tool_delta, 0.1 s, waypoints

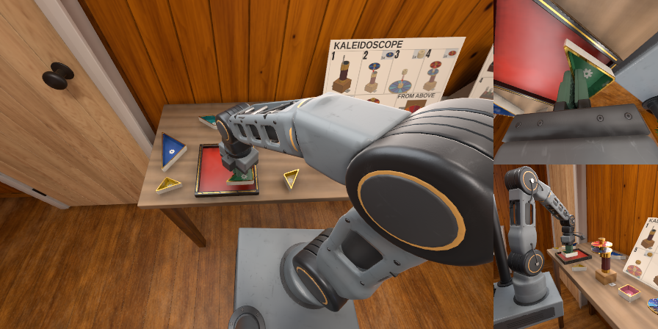R -20 503 309, 1 100 0, 74 -1 -67, 3. Base. Head 1 57. Camera 568, 0 84 54, 100 0 0

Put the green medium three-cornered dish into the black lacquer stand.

R499501503500500500497 B500500500 E501498
